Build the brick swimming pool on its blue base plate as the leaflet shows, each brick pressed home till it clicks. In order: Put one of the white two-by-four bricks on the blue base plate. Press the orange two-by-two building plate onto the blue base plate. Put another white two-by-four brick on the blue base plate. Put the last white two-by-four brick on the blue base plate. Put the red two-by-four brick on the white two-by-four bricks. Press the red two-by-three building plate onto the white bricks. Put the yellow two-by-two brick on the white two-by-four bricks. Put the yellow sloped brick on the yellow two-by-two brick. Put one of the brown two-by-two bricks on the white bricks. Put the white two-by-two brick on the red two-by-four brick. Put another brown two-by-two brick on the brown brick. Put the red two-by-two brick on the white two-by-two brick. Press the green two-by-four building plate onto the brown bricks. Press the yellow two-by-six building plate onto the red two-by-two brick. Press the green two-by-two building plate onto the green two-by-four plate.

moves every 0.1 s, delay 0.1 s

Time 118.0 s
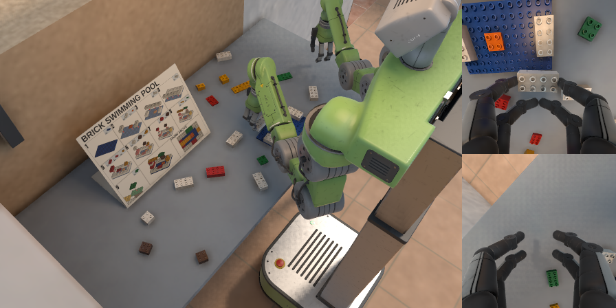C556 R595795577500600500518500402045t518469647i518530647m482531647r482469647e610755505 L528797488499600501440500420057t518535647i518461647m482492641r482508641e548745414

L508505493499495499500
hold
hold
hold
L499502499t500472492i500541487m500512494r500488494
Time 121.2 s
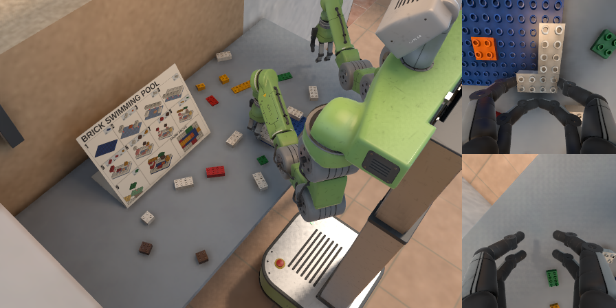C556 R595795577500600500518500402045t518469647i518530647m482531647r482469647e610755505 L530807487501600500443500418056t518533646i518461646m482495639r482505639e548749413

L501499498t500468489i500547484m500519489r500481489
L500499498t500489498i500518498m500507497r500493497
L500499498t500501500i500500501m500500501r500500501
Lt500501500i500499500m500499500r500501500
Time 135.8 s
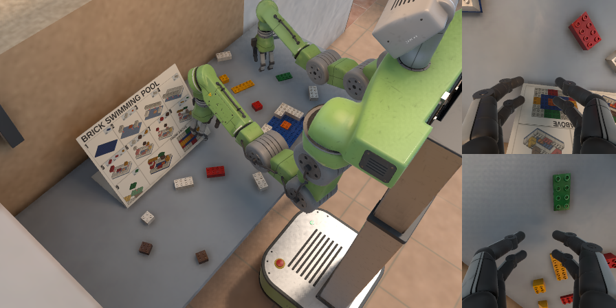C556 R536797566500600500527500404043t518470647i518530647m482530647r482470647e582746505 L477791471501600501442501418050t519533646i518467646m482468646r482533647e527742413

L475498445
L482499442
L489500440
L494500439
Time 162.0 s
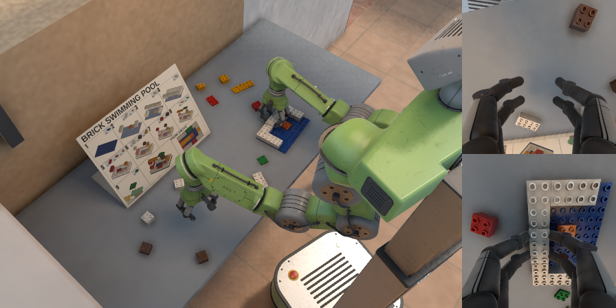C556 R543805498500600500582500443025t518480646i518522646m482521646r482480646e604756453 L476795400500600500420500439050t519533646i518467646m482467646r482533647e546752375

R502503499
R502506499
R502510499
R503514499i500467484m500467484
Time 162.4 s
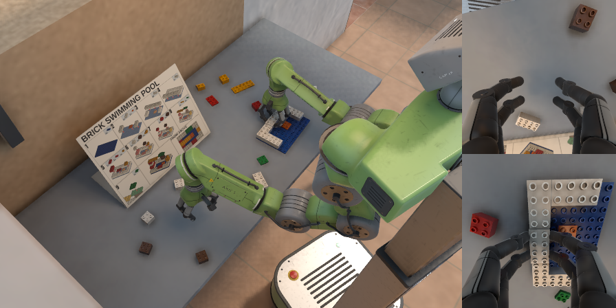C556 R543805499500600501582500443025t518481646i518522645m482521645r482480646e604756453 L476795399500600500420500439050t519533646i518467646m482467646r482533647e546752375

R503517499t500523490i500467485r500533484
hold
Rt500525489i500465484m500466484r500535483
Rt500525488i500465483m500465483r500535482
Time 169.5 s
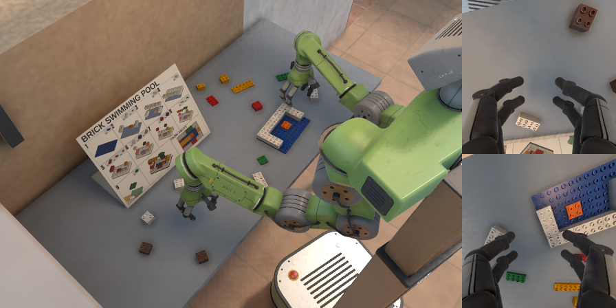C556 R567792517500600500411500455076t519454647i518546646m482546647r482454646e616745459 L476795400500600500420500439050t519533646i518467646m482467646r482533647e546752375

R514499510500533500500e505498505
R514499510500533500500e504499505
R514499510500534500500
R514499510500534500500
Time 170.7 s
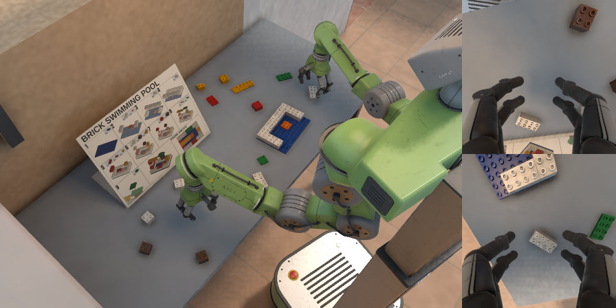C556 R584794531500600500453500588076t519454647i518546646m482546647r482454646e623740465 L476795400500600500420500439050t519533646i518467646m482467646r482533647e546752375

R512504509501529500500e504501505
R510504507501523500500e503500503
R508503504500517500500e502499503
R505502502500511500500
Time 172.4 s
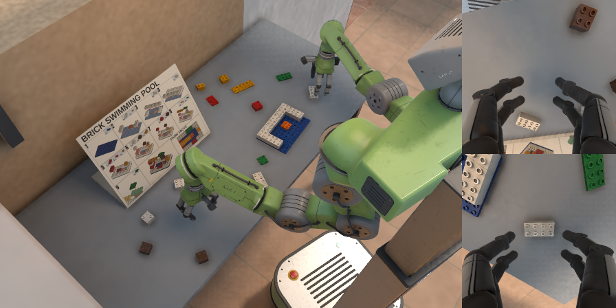C556 R590798536500600500499500600076t519454647i518546646m482546647r482454646e624740467 L476795400500600500420500439050t519533646i518467646m482467646r482533647e546752375

R504522500501501500500
R502519500
R501514499
R500507499
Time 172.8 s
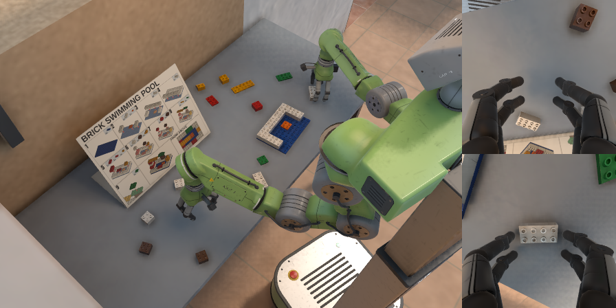C556 R591806536500600500500500600076t519454647i518546646m482546647r482454646e625744466 L476795400500600500420500439050t519533646i518467646m482467646r482533647e546752375

R501503499
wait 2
Rt500502500i500497500m500497500r500503500
Rt500508500i500491500m500492500r500509500
Rt500512500i500488500m500488500r500512500
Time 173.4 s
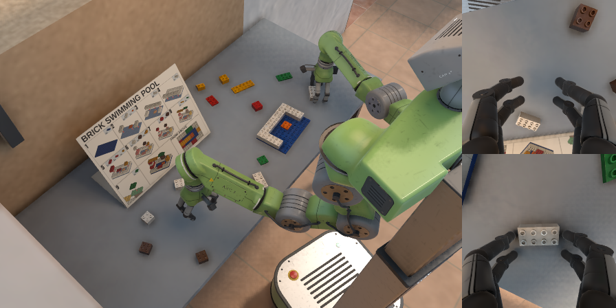C556 R591807536500600501500499600074t519455647i518545646m482545647r482455646e625744466 L476795400500600500420500439050t519533646i518467646m482467646r482533647e546752375

Rt500511500i500488500m500488500r500512500
Rt500512500i500488500m500488500r500512500
Rt500499499i500501500m500488500r500512500
Rm500488500r500512500
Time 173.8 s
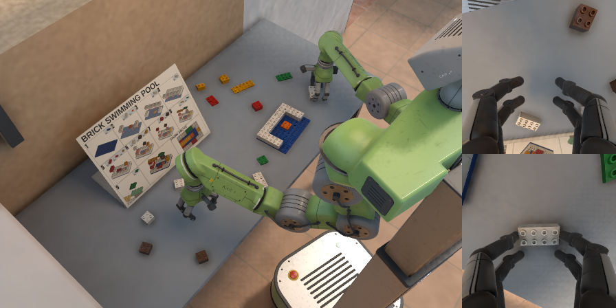C556 R591807536500600501500499600059t519464648i518539647m482531647r482469647e625744466 L476795400500600500420500439050t519533646i518467646m482467646r482533647e546752375

Rt500507498i500491498m500495498r500505498
Rt500515498i500481497m500490497r500509497
Rt500519496i500474495m500485494r500514494
hold
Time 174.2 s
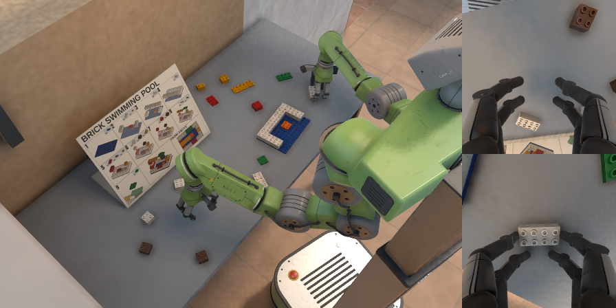C556 R591807536500600501500499600058t519464646i518539646m482520645r482480644e625744466 L476795400500600500420500439050t519533646i518467646m482467646r482533647e546752375

Rt500519496i500472494m500490497r500510497
Rm500496499r500504499
Ri500473494m500499500
hold
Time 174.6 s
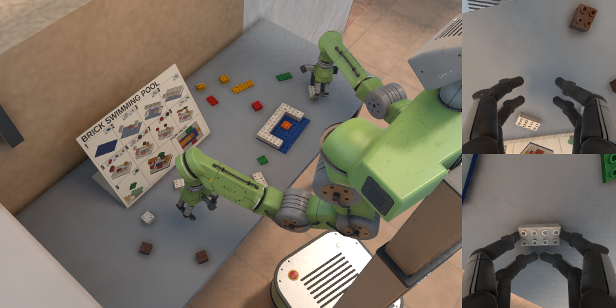C556 R591807536500600501500499600058t519465646i518539646m482508641r482491641e625744466 L476795400500600500420500439050t519533646i518467646m482467646r482533647e546752375

R500498500
R500494500
R501488499
R501481499
R500476496500501500500
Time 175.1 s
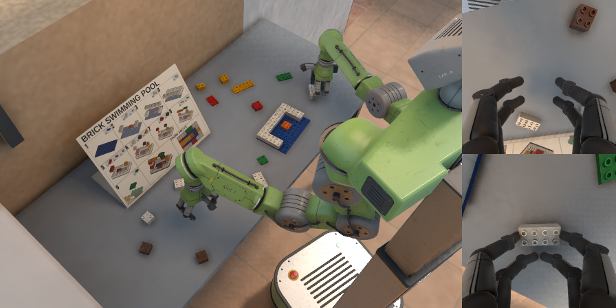C556 R591804536500600501500499600058t519465646i518539646m482508641r482491641e625742466 L476795400500600500420500439050t519533646i518467646m482467646r482533647e546752375

R494477481499508500500
R488480464499515500500
R484486454500519500500
R482493450499521500500
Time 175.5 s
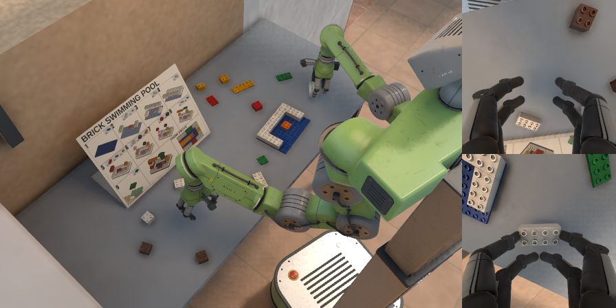C556 R587794526500600501515499599058t519465646i518539646m482508641r482491641e626740456 L476795400500600500420500439050t519533646i518467646m482467646r482533647e546752375

R482498449499522500500e504503469
R483502450499521500500e504508472
R485507456499518500500e504509477
R488511465499515500500e503511483 Le500499500
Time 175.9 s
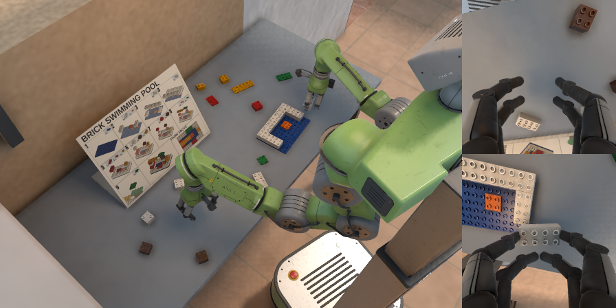C556 R579794504500600501545499589058t519465646i518539646m482508641r482491641e628742443 L476795400500600500420500439050t519533646i518467646m482467646r482533647e546753375

R491511475499511500500
R495508484499507500500
R498504492
R500501497499501501500
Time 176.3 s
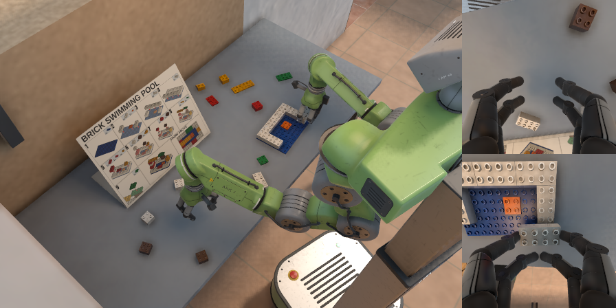C556 R575798494500600501558499582058t519465646i518539646m482508641r482491641e629745439 L476795400500600500420500439050t519533646i518467646m482467646r482533647e546752375

hold
hold
R502502500t500523495i500467492m500495498r500505499
R502504499500499500500t500534488i500452481m500481489r500519489
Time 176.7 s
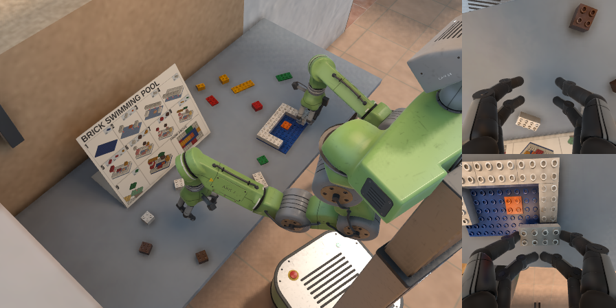C556 R575798494500600500558500581058t519465646i518539646m482508641r482491641e629745439 L476795400500600500420500439050t519533646i518467646m482467646r482533647e546752375

R502504499t500540483i500444474m500475483r500525483
R502504499t500542482i500442472m500475483r500525483
R502505499
R502506499i500442473m500476485r500524485
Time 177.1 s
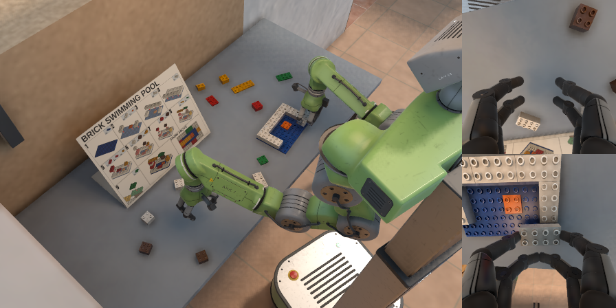C556 R576801494500600500557500582056t519466646i518539646m482505639r482495639e629746439 L476795400500600500420500439050t519533646i518467646m482467646r482533647e546752375

R501506500
R501506500
R501505500
R500504500
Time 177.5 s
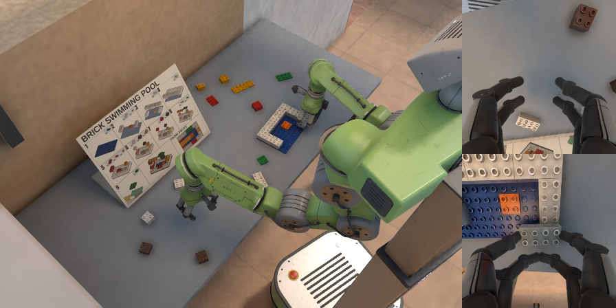C556 R576803494500600500557500582056t519466646i518539646m482505639r482495639e630747439 L476795400500600500420500439050t519533646i518467646m482467646r482533647e546752375

hold
hold
hold
R501500499
R501501499
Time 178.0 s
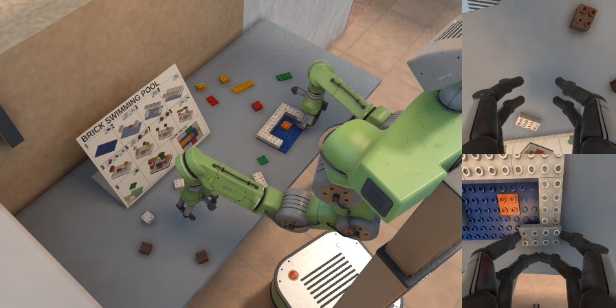C556 R576804494500600500557500582056t519466646i518539646m482505639r482495639e629747439 L476795400500600500420500439050t519533646i518467646m482467646r482533647e546752375

R501502500
R501503500
R501505499
R501509499
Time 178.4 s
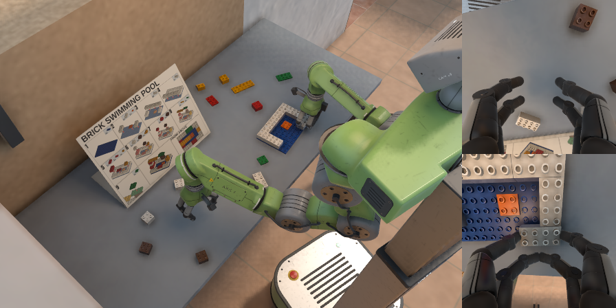C556 R575805494499600501557500582056t519467646i518539646m482505639r482495639e630748439 L476795400500600500420500439050t519533646i518467646m482467646r482533647e546752375

R502512499
R502514499
R502514499
hold
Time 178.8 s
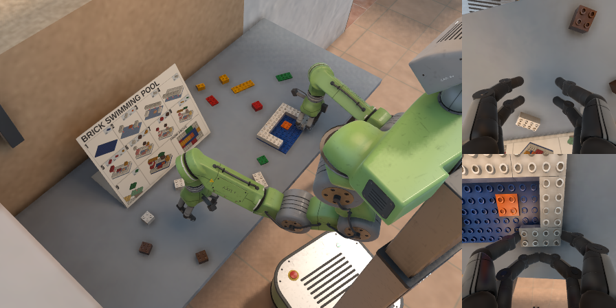C556 R575806494498600502557499582056t518467646i518539646m482505639r482495639e630749438 L476795399500600500420500439050t519533646i518467646m482467646r482533647e546752375

hold
R502505499
R501499499t500532489i500453484m500481489r500519489
R501499500t500511498i500482498m500493497r500507497
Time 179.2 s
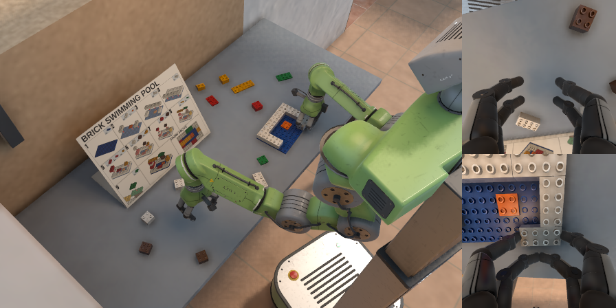C556 R575806494499600501558499582056t519467646i518539646m482505639r482495639e630748438 L476795400500600500420500439050t519533646i518467646m482467646r482533647e546752375

Rt500499500i500500501m500500501r500500501
Rt500499500i500501500m500501500r500499500
R501500498t500499500i500501500m500501500r500499500
Rt500499500i500501500m500502499r500498499
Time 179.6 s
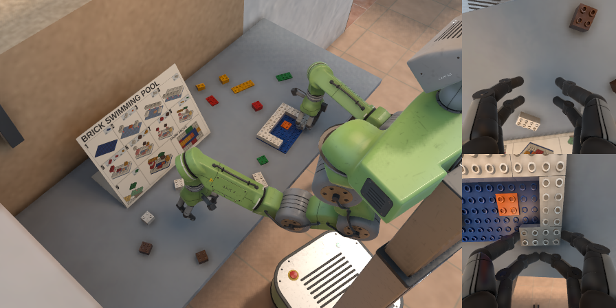C556 R575806494500600501558500582062t518464646i518542647m482507640r482493640e630748439 L476795400500600500420500439050t519533646i518467646m482467646r482533647e546752375

Rt500495500i500504500m500508501r500492501
Rt500489500i500511500m500524505r500476505
Ri500512500m500531506r500469506
Rt500495500i500506499m500527504r500473504
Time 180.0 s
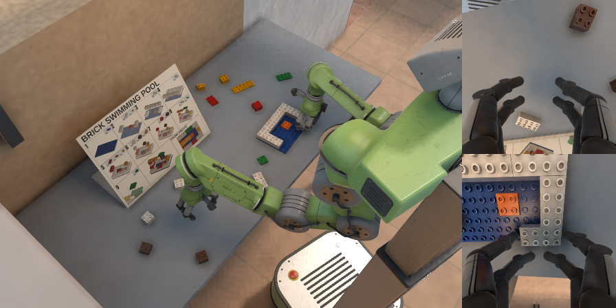C556 R575806494500600500557500582079t518455646i518550647m482526645r482474645e629748439 L476795400500600500420500439050t519533646i518467646m482467646r482533647e546752375

Rt500500501i500499500m500516502r500484502
Rt500503501i500496500m500508501r500492501
Rt500502500i500495500
Ri500495500m500502500r500498500
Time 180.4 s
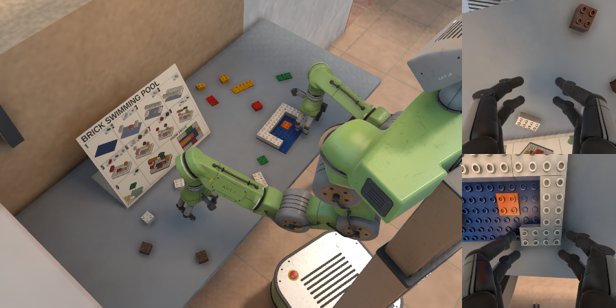C556 R575806494500600500557500582077t518456647i518549647m482542647r482458647e629748439 L476795400500600500420500439050t519533646i518467646m482467646r482533647e546752375

Ri500495500
Ri500496500
hold
R501498500
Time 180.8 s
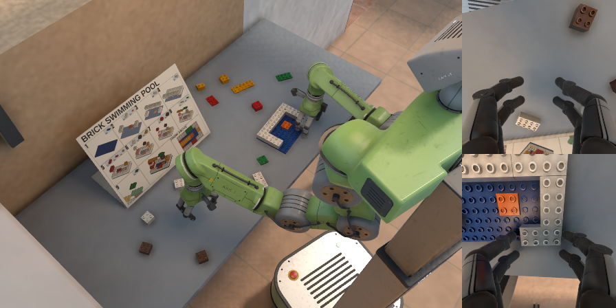C556 R575806494500600500557500582072t518456647i518544646m482543647r482457647e629748439 L476795400500600500420500439050t519533646i518467646m482467646r482533647e546752375

R501493500
R501487499
R501482499
R499480497500498500500t500497500i500503500m500503500r500497500
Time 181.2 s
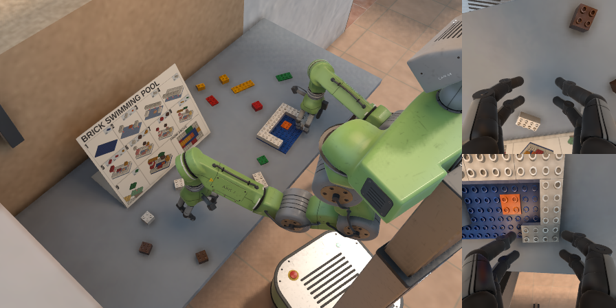C556 R575801494499600500558500582072t518456647i518544646m482543647r482457647e630746439 L476795400500600500420500439050t519533646i518467646m482467646r482533647e546752375

R488481482500491500500
R476483465500484499500r500497500
R470486456500480499500i500501500
R468490454499478500500
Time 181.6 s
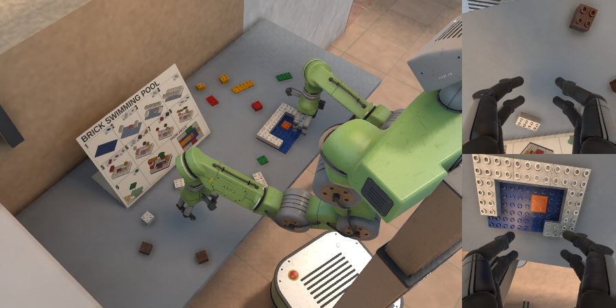C556 R566794481500600501539499592077t518453647i518546646m482546647r482454647e628742435 L476795400500600500420500439050t519533646i518467646m482467646r482533647e546752375

R467494453499477500500
R466496452499477500500
R467498452499478500500
R467499452499478501500
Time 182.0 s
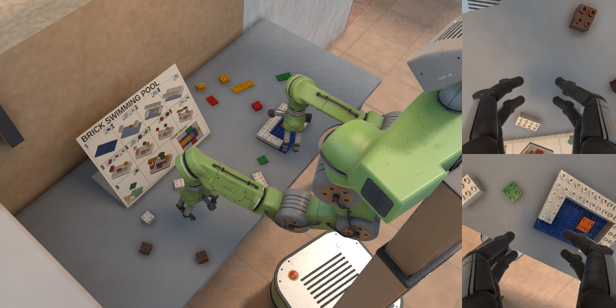C556 R551792461501600501506499600077t518453647i518546646m482546647r482454647e622740431 L476795400500600500420500439050t519533646i518467646m482467646r482533647e546752375

R467502452499477501500
R468504453499478501500
R471506459499481501500
R477508467499484501500
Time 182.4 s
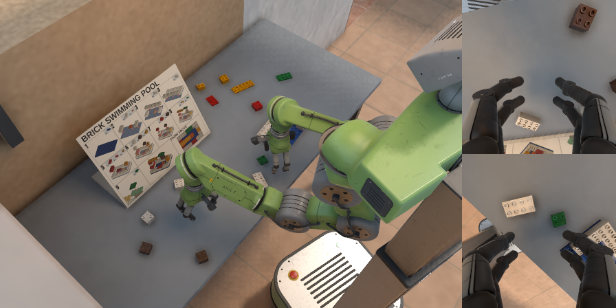C556 R537794441501600501473500596077t518453647i518546646m482546647r482454647e612740427 L476795400500600500420500439050t519533646i518467646m482467646r482533647e546752375

R484508477499489501500
R490506485500493501500
R496502493500496501500
hold
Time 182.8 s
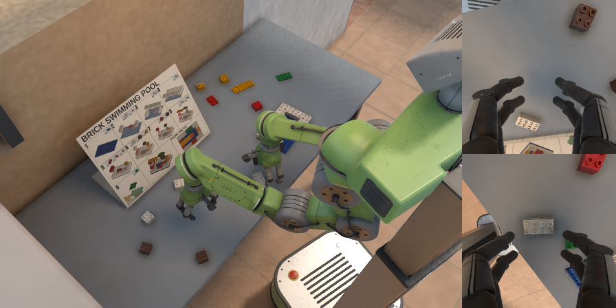C556 R531796433500600501461500592077t518453647i518546646m482546647r482454647e608741425 L476795400500600500420500439050t519533646i518467646m482467646r482533647e546752375

hold
hold
R501500499
R501505500
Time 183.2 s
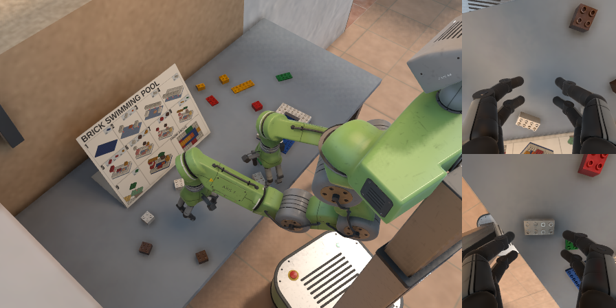C556 R531796433500600500461500592077t518453647i518546646m482546647r482454647e608741425 L476795400500600500420500439050t519533646i518467646m482467646r482533647e546752375

R501514500500501500500
R501519500
R500520500
R501516500
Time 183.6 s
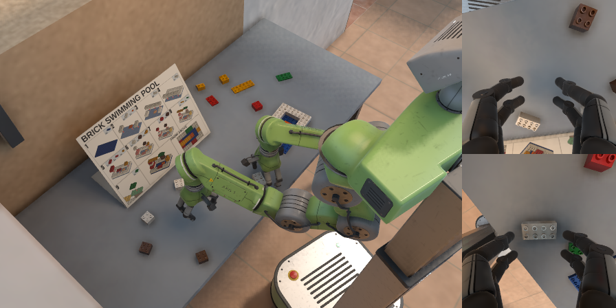C556 R531804434500600500462500593077t518453647i518546646m482546647r482454647e608744425 L476795400500600500420500439050t519533646i518467646m482467646r482533647e546752375

R501511500
R501506500
hold
hold
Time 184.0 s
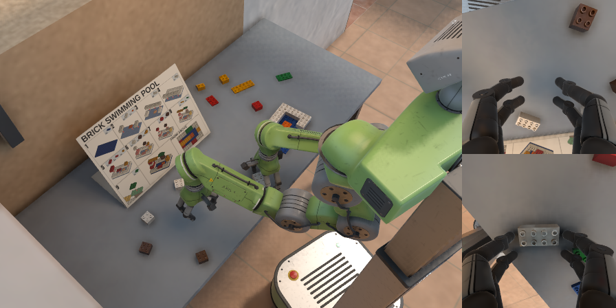C556 R531807434500600500462500593077t518453647i518546646m482546647r482454647e608745425 L476795400500600500420500439050t519533646i518467646m482467646r482533647e546752375

Rt500503500i500497500m500497500r500503500
Rt500509500i500491500m500492500r500508500
Rt500512500i500488500m500488500r500512500
Rt500512500i500488500m500488500r500512500
Rt500512500i500488500m500488500r500512500
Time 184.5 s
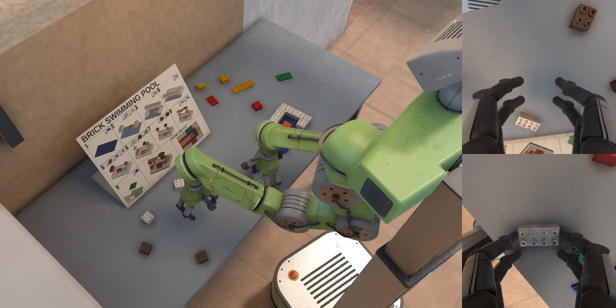C556 R531807434500600500462500593060t518462647i518539647m482536647r482464647e608745425 L476795400500600500420500439050t519533646i518467646m482467646r482533647e546752375

Rt500499500i500501500m500488500r500512500
Rm500488500r500512500
Rt500507498i500490498m500494498r500506498
Rt500514497i500481497m500490496r500510496
